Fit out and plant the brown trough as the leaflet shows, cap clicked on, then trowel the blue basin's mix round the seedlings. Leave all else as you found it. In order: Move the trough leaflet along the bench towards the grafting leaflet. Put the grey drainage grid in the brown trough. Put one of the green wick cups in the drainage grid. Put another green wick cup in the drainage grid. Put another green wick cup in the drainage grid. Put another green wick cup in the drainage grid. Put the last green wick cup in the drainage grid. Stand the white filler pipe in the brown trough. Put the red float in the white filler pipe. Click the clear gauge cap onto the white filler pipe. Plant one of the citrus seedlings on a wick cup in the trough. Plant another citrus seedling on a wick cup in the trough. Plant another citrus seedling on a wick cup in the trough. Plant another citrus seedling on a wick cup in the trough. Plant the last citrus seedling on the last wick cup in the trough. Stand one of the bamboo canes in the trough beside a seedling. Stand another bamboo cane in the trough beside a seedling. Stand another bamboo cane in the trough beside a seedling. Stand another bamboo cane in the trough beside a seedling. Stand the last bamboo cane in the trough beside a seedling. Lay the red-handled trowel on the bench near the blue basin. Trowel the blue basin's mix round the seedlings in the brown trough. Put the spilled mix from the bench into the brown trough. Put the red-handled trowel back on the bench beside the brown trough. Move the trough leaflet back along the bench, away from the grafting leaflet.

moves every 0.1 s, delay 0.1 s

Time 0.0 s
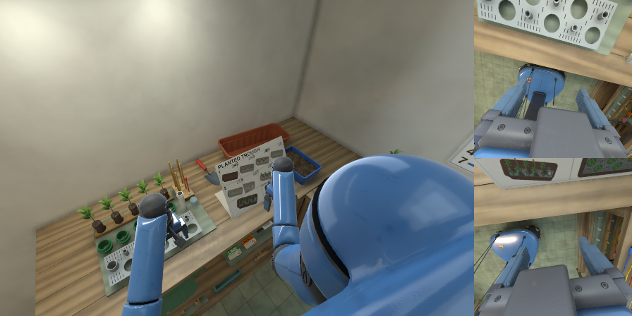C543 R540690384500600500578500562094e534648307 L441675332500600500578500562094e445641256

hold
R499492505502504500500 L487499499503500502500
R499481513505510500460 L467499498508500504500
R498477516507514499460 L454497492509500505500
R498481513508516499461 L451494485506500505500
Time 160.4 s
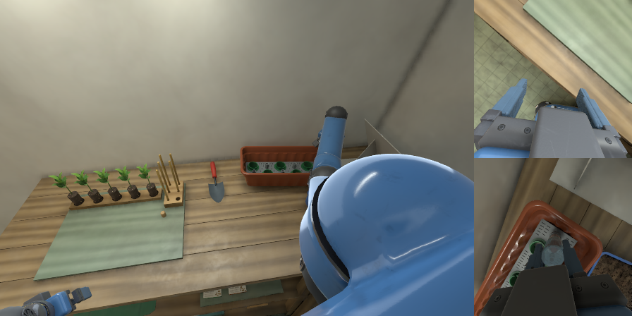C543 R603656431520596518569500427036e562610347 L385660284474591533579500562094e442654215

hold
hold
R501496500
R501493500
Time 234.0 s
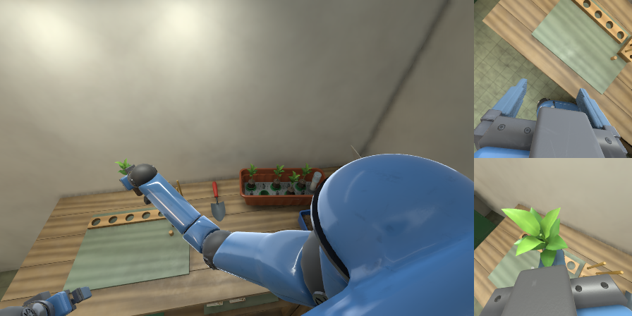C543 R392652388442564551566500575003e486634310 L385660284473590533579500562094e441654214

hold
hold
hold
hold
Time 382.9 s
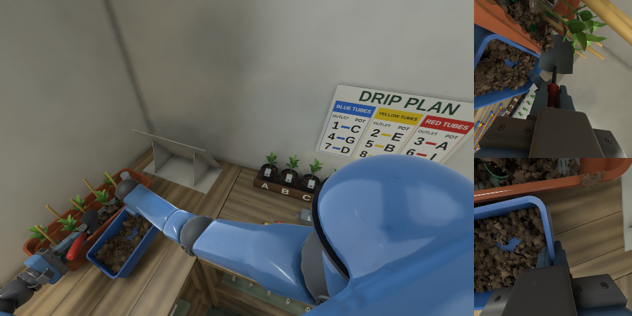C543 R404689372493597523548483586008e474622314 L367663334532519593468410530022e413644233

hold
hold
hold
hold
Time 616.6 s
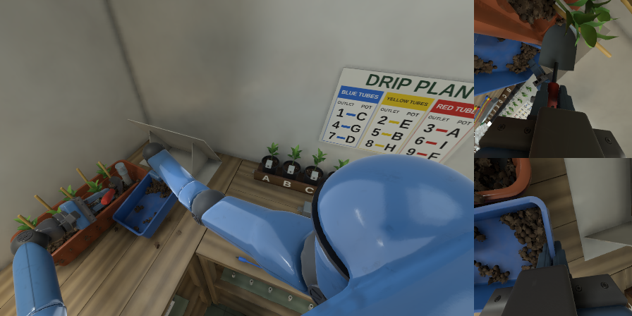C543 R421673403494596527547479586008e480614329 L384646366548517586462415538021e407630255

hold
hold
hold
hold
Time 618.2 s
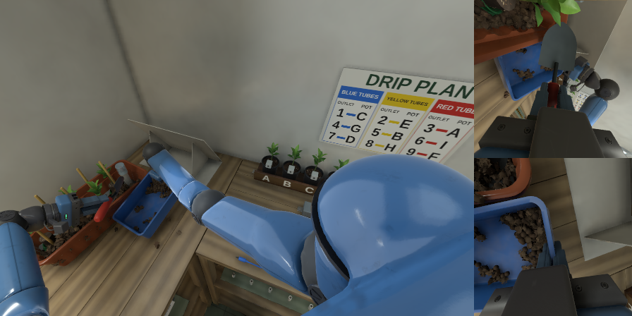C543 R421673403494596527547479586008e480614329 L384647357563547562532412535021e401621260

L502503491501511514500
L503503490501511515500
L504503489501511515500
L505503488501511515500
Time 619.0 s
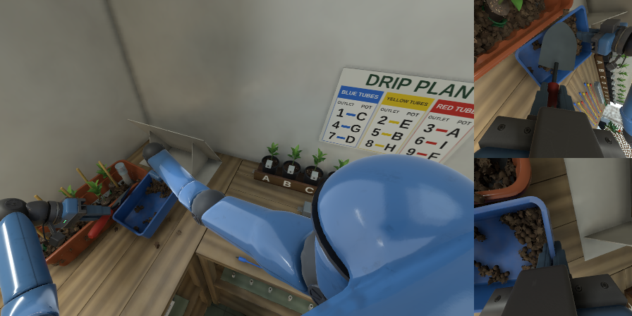C543 R421673403494596527547479586008e480614329 L387652348553573543576437513021e405623261

L502513489501511514500
L501518490500511514500
L500523493500512515500
L500527498500512515500
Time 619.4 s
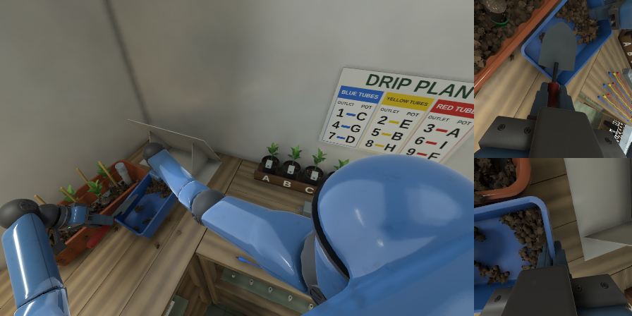C543 R421673403494596527547479586008e480614329 L388659343542583536589455498021e409627259

L501522512501510513500
L504516527502508512500
L505512533504507512500
L508510533507506510500
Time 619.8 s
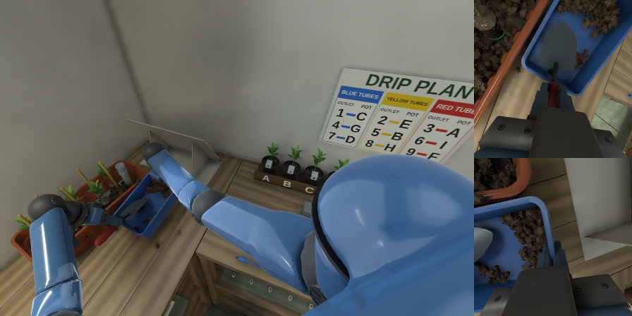C543 R421673403494596527547479586008e480614329 L389669351530590532595474483021e412626263

L512508530510503504500
L515506528512500499500
L517502528511499497500
L518499527509499498500
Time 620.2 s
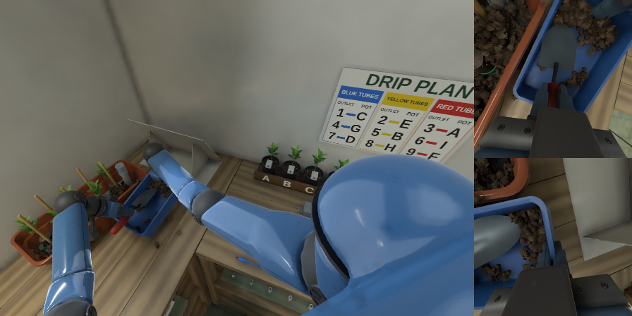C543 R422673403494596527548479585008e480614329 L394673364527586544595482476021e415624267

L511495514507501501500
L505493497506503505500
L504492487507506507500
L503493482509509508500
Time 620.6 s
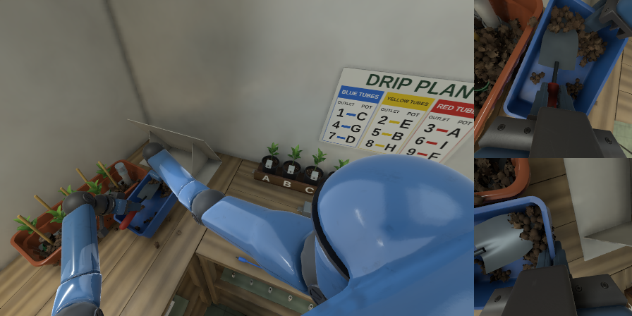C543 R421673403494596527547479586008e480614329 L398671368525582552595488472021e418626266

L498493477509510506500
L491493473507510502500
L486495472505509500500
L485498474503508501500
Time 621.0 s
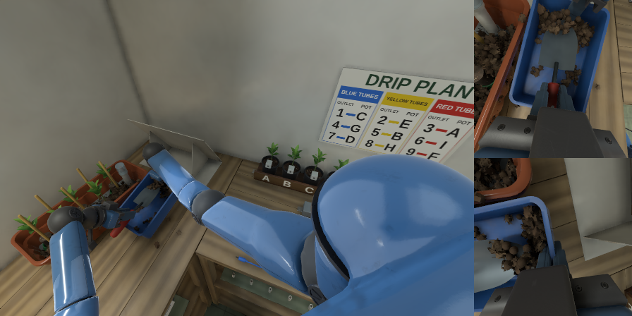C543 R421673403493596527547480586008e480614329 L396668358528577557590499457021e420635257

L491499484
L498499494
hold
hold
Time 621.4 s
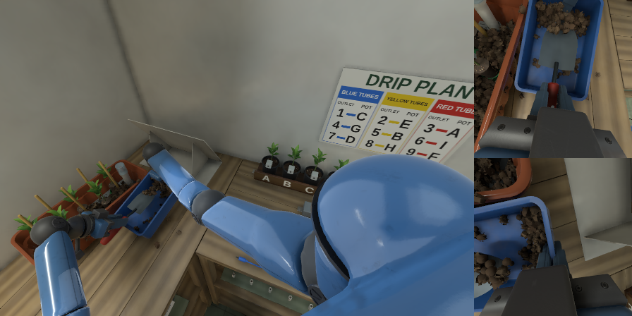C543 R421673403494596527547479586008e480614329 L393668352530576557588501452021e418637252

hold
hold
hold
hold
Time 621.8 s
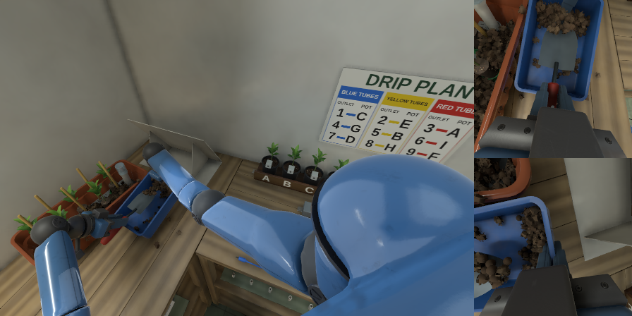C543 R421673403493596527547479586008e480614329 L393668352530576557588501452021e418637252

hold
hold
hold
hold
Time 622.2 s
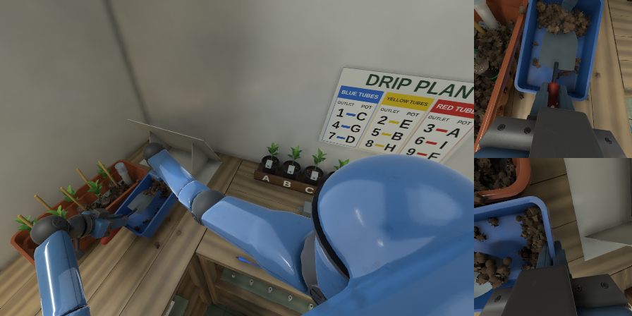C543 R421673403493596527547479586008e480614329 L393668352530576557588501452021e418637252

hold
hold
hold
hold
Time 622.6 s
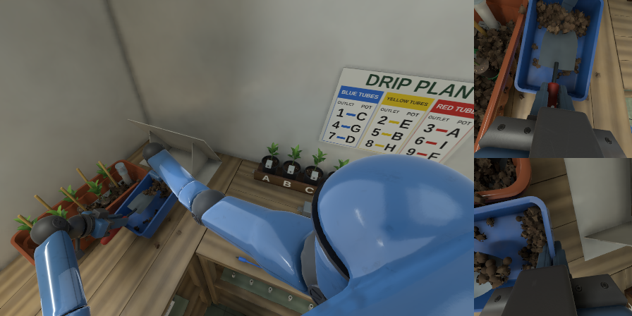C543 R421673403493596527547479586008e480614329 L393668352530576557588501452021e418637252

hold
hold
hold
hold
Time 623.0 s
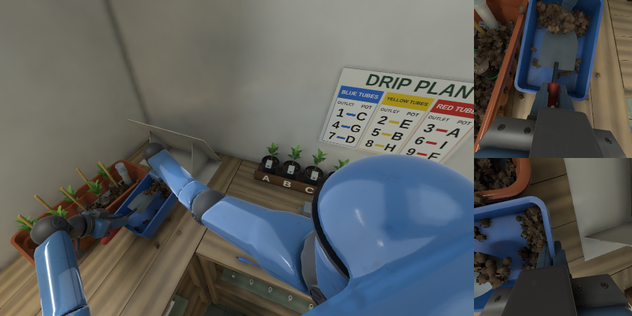C543 R421673403493596527547479586008e480614329 L393668352530576557588501452021e418637252

hold
L497486496499498501500
L494475494497494502500
L494478497498489503500
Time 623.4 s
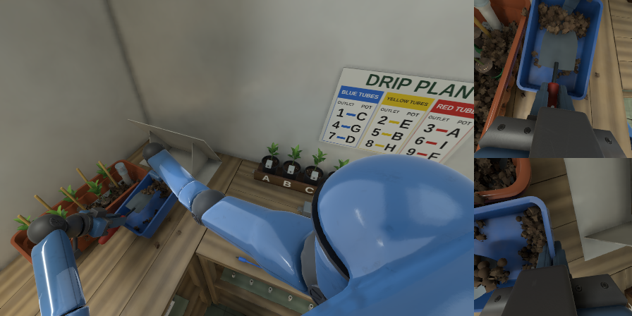C543 R421673403494596527547479586008e480614329 L392664351528578557589501455021e418637252

L494486503499484503500
L493492506499482502500
L491494508498482499500
L489497509496483495500
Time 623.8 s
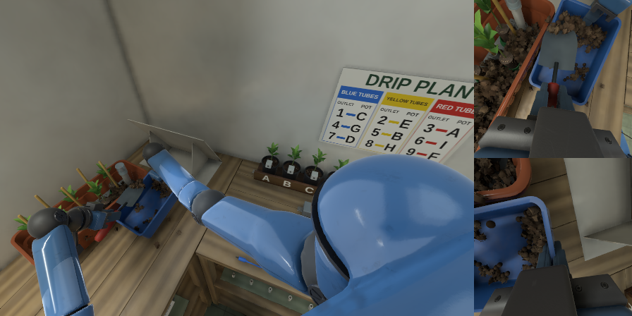C543 R421673403493596527547479586008e480614329 L389659353511580559597503478021e420638253

L487499509495485492500
L487500509494488489500
L487500508493489487500
L489498508493490486500
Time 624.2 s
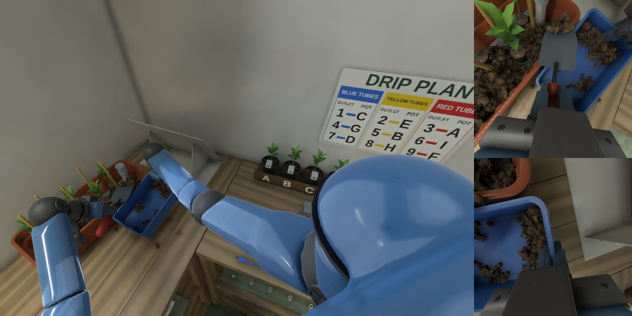C543 R421673403493596527547479586008e480614329 L383659357510584554599488500021e417633258

L494497507494490486500
L498495505494491486500
L501494504494491485500
L502493505494491485500
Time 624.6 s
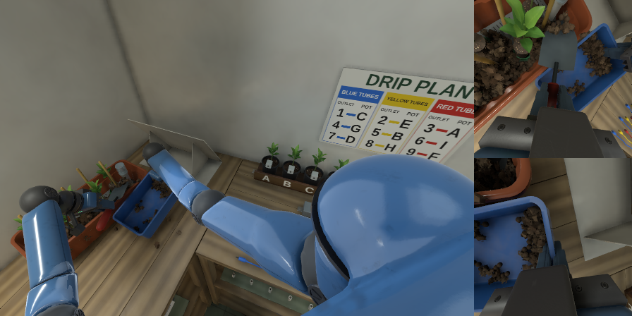C543 R421673403493596527547479586008e480614329 L380658360522585547593467517021e411623265

L503493504494491485500
L503492504495491485500
L503492504495491485500
L503492504495491484500
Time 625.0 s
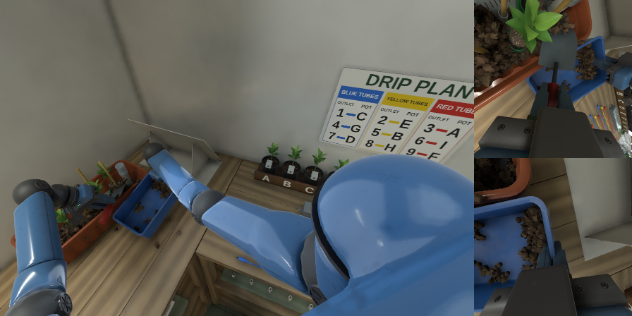C543 R421673403493596527547479586008e480614329 L382656363535583544579449533021e406615270

L502492504496491484500
L501491503498490485500
L501491503498490485500
L502491502499490485500
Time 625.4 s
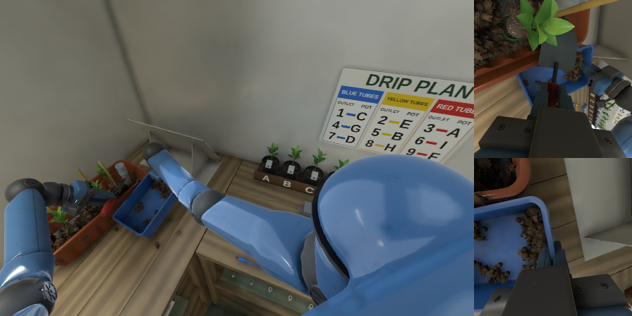C543 R421673403493596527547479586008e480614329 L382653364548575546559434547021e401607272

L501491502499489485500
L500492502499489485500
L500491502500489485500
L501492502501489485500
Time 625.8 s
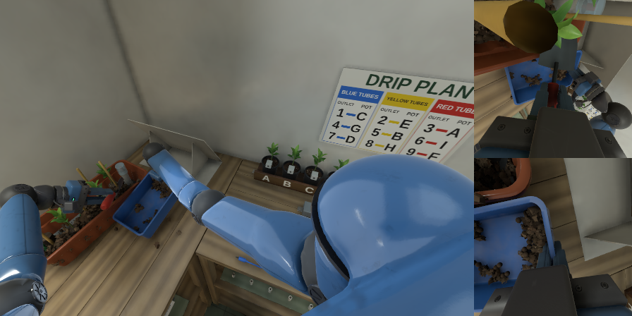C543 R421673403493596527547479586008e480614329 L382649366556564553533424556021e398605272

L501493501501489485500
L501493501502489485500
L501494502502489485500
L501495502502489485500
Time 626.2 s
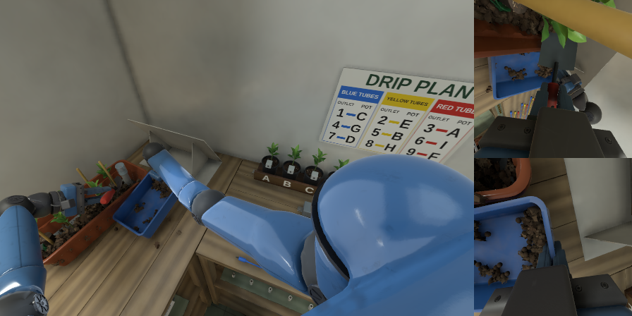C543 R421673403493596527547479586008e480614329 L383646367559549564505419558021e398610268

L501495501503490485500
L501495501504489485500
L501495501504489485500
L502496501504489485500
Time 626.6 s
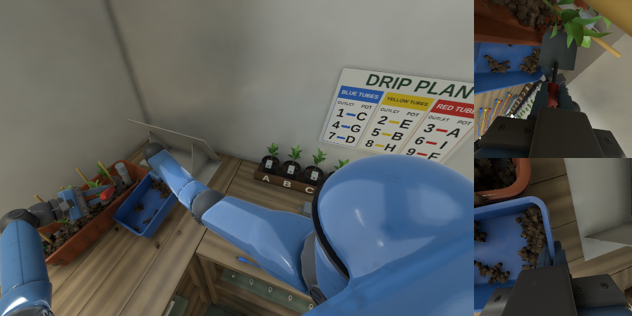C543 R421673403493596527547479586008e480614329 L383645368557533575476419553021e401618263

L501496501504490486500
L501497500502494491500
L501498499
hold
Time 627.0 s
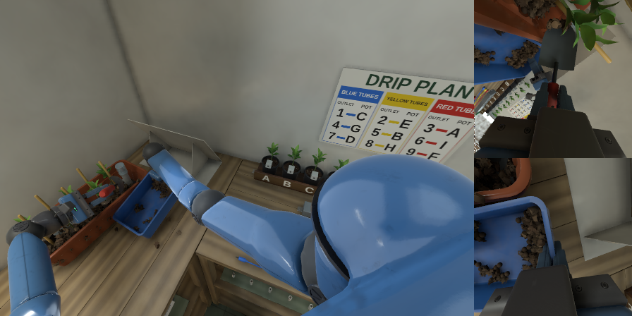C543 R421673403493596527547479586008e480614329 L383643369552520583457423546021e404625259

hold
hold
hold
hold
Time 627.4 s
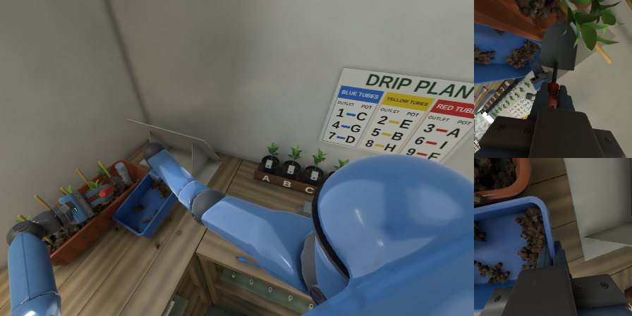C543 R421673403493596527547479586008e480614329 L383644368552521583457423546021e404625259

hold
hold
hold
hold
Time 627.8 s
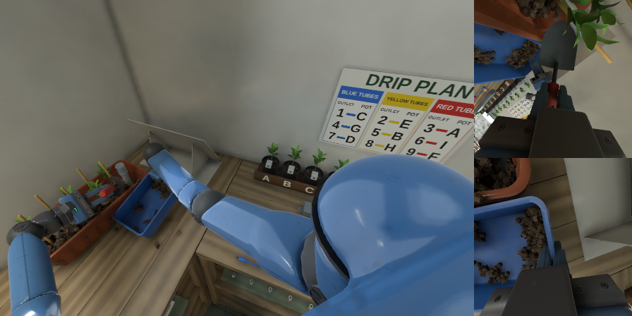C543 R421673403493596527547479586008e480614329 L383644368552521583457423546021e404625259

hold
hold
hold
hold
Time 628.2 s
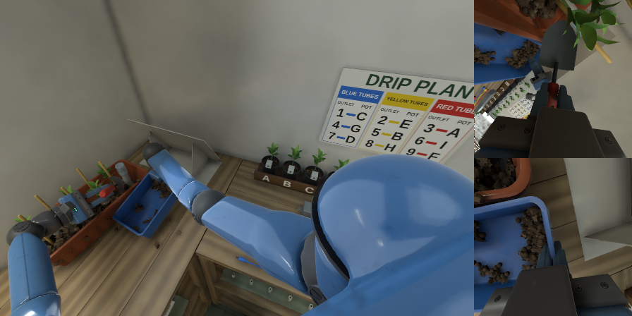C543 R421673403493596527547479586008e480614329 L383644368552521583457423546021e404625259

hold
hold
hold
hold
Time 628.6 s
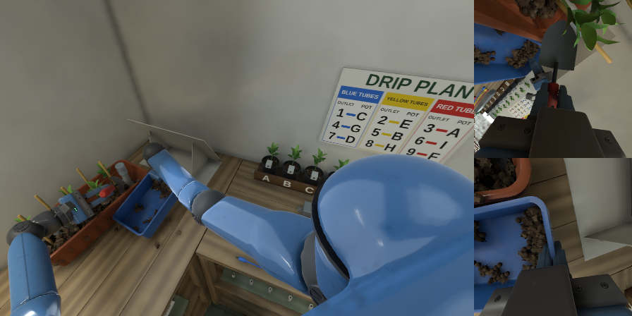C543 R421673403493596527547479586008e480614329 L383644368552521583457423546021e404625259

hold
hold
hold
hold
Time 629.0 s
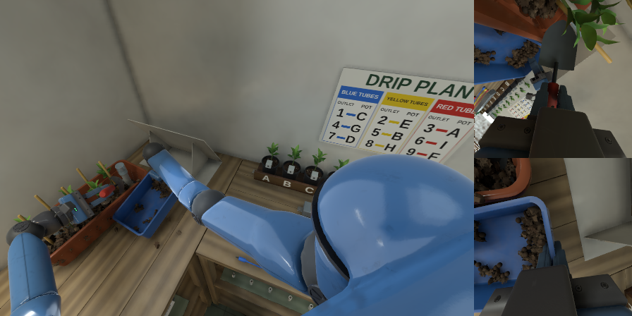C543 R421673403493596527547479586008e480614329 L383644368552521583457423546021e404625259

hold
hold
hold
hold
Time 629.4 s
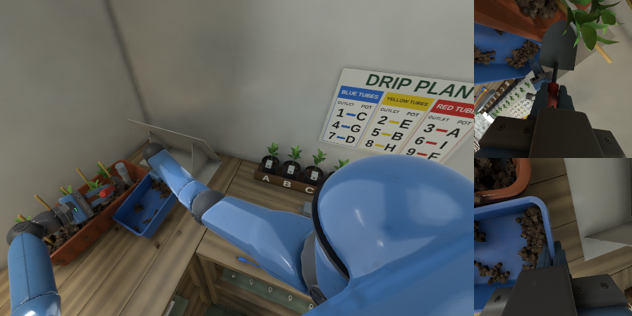C543 R421673403493596527547479586008e480614329 L383644368552521583457423546021e404625259

hold
hold
hold
hold
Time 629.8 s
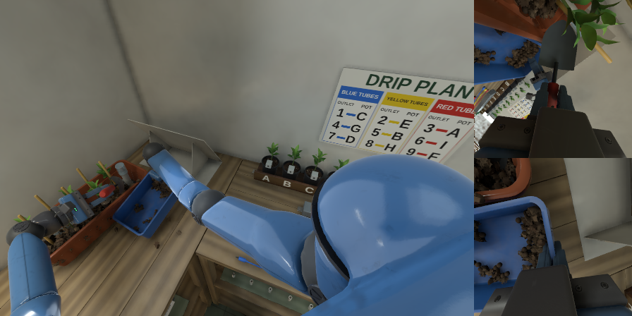C543 R421673403493596527547479586008e480614329 L383644368552521583457423546021e404625259

hold
hold
hold
hold
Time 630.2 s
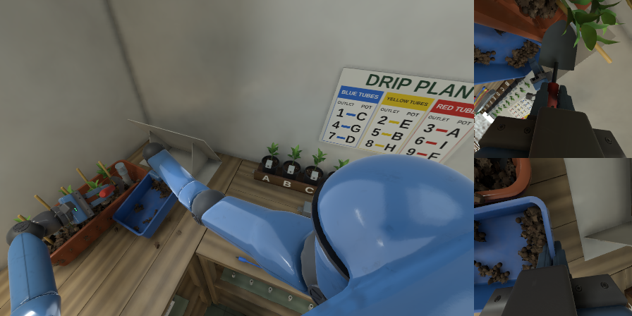C543 R421673403493596527547479586008e480614329 L383644368552521583457423546021e404625259

hold
hold
hold
hold
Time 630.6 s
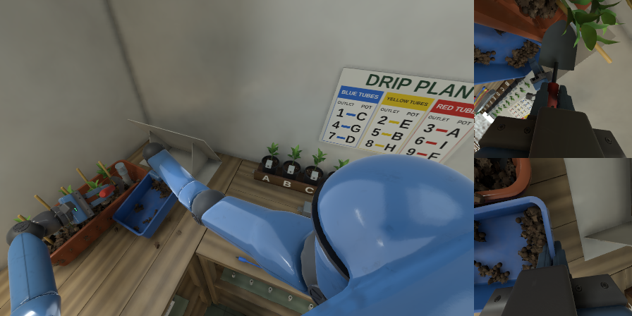C543 R421673403493596527547479586008e480614329 L383644368552521583457423546021e404625259

hold
hold
hold
hold
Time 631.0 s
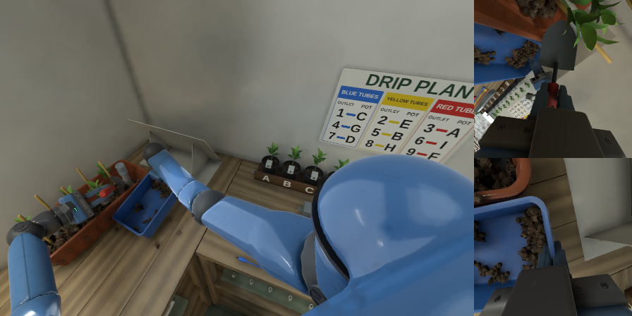C543 R421673403493596527547479586008e480614329 L383644368552521583457423546021e404625259

hold
R514493499497501502500 L505484487
R529487499495501503500 L510469474500501500500
R537483499494501503500 L512471470496504501500
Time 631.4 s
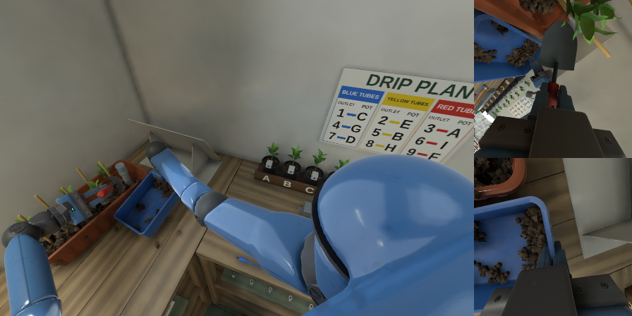C543 R426672403492597524548482586008e482616329 L385640364552521583457423547021e406627256

R539482500494501503500 L511482473490509503500
R537480502495501503500 L508493477487512504500
R535478504496500502500 L505498480487514505500
R535477505497500501500 L504501481488514506500
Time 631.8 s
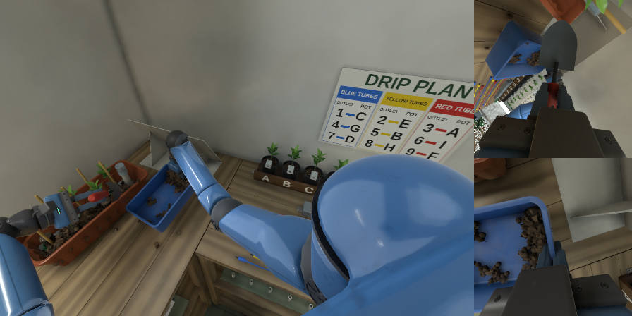C543 R441664404488598518549490586008e492624329 L388633354561536571468429563021e405630254

R537477504497501501500 L504503482490514508500
R539480503497501501500 L505505482492514509500
R540483504497501501500 L506507484494514511500
R541488506 L505511487497514512500
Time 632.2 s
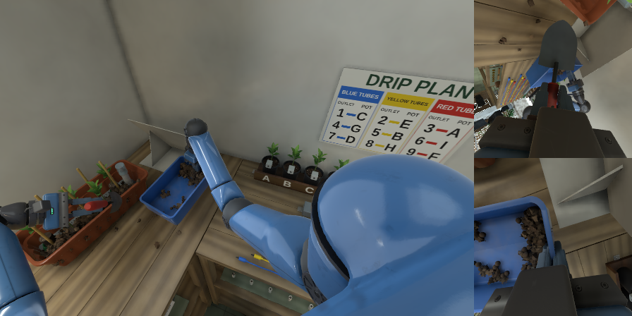C543 R458655406488598515550493586008e500627331 L390635346568553551492436577021e402624258

R541494509498500501500 L504515490500513513500
R541499511497500502500 L504519491501512514500
R540502512497501502500 L504521492503512514500
R539505512497501501500 L503522493503512515500
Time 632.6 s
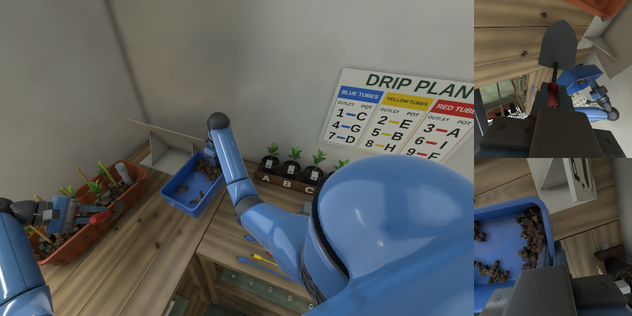C543 R476653410486598512550497586008e509628334 L392643341564567537521438576021e403624260

R539507513497501502500 L502523493503511515500
R538508514497501502500 L503523492503510515500
R537509514497500502500 L502521491503510515500
R538507513497500502500 L501519490503511515500
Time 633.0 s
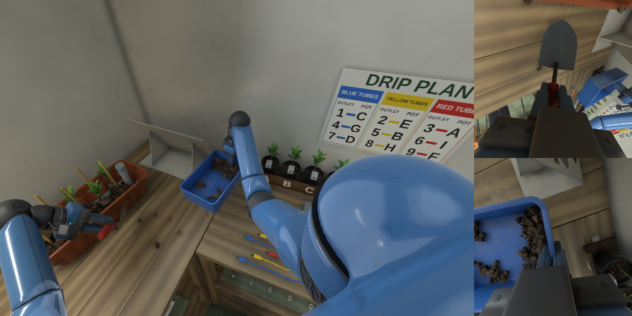C543 R493657416484598508551501586008e517627337 L393654338553579531547442567021e408627259

R539504512 L502517489503511515500
R528501508 L502515487503510515500
R511499502499501500500 L501513486503510515500
L501512484503511514500
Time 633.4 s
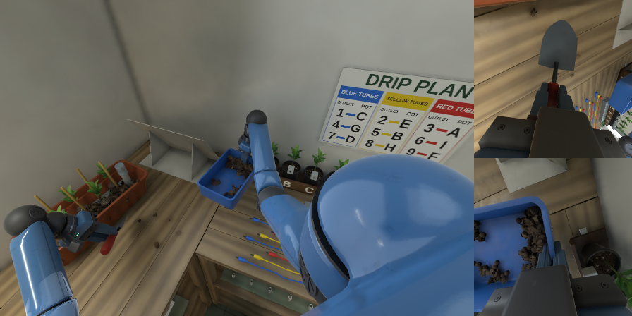C543 R507660421483598507551503586008e525625340 L393662333538588528570453554021e414633255

L502510482503512514500
L502508480504512514500
L503506479504512513500
L504505478504513512500
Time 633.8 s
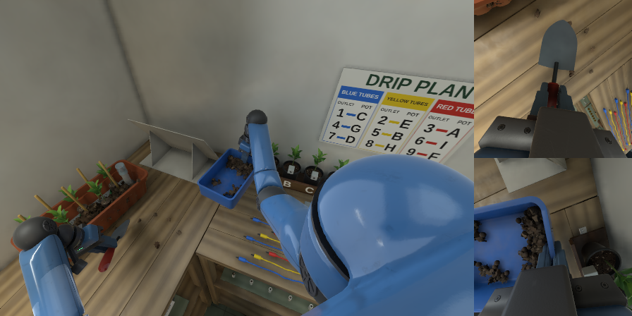C543 R507660421483598507552503586008e525625341 L394666325523593528587468538021e421640248

L504504476504513512500
L504504474504514510500
L504504473504516509500
L503504472505516507500
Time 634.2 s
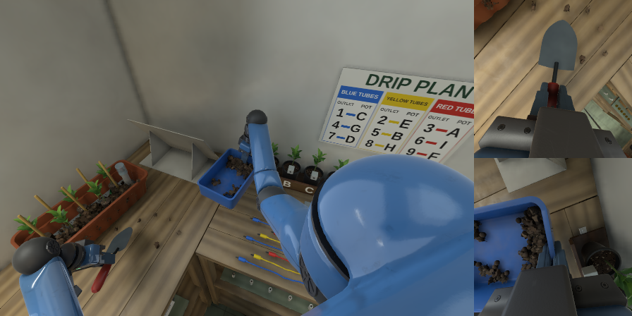C543 R507660421483598507552503586008e525625341 L396668314513594530597482515021e427647238

L504505471505517504500
L505507472507517503500
L506509474509516502500
L508512477511514502500
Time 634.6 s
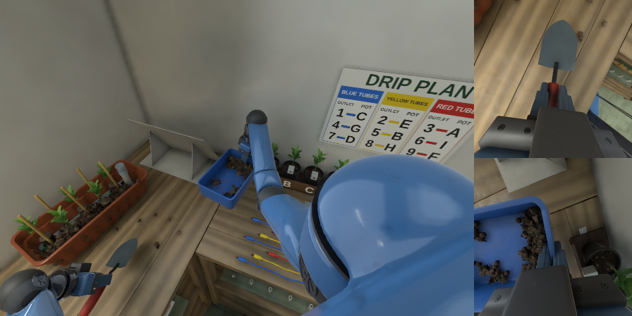C543 R507660421483598507552503586008e525625341 L398671302515592537599489488021e433651226

L509515479513512502500
L509523481514511503500
L509532484514509503500
L507533489510506502500
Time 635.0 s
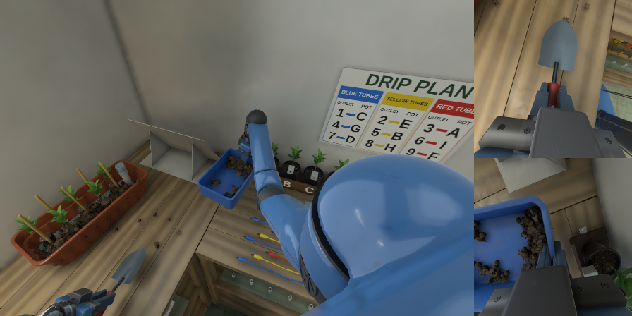C543 R507660421483598507552503586008e525625341 L401680293520584551595497468021e443654212

L504529495504503501500
L501523498
L500518499
L500510500
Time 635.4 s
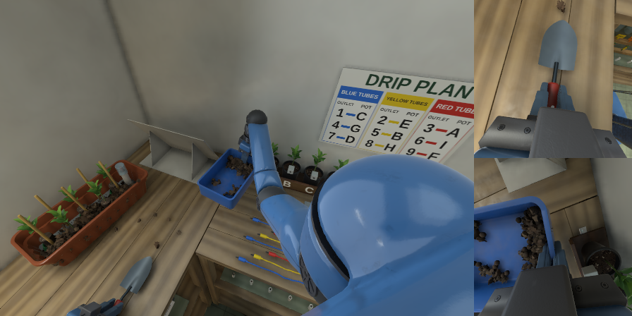C543 R507660421483598507552503586008e525625341 L403693291521581555593500464021e450654205

hold
hold
L500505499
hold
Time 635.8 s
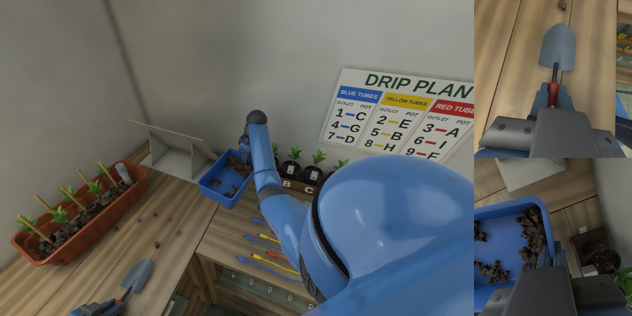C543 R507660421483598507552503586008e524625341 L402693292520580556593501464021e449654206

hold
hold
hold
hold
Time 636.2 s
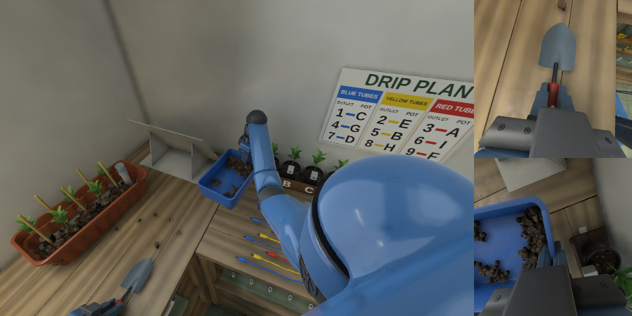C543 R506660421483598507552503586008e524625341 L402693292521580556593501464021e449654206

hold
hold
hold
hold
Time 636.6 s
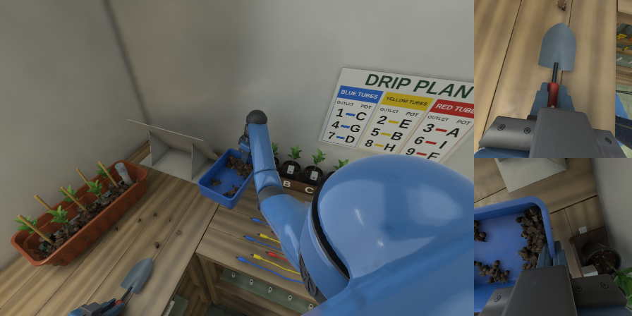C543 R507660421483598507552503586008e524625341 L402693292521580556593501464021e449654206

hold
hold
hold
hold
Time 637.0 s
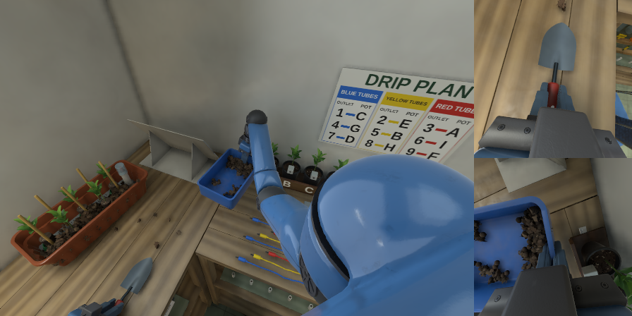C543 R507660421483598507552503586008e524625341 L402693292521580556593501464021e449654206

hold
hold
hold
hold
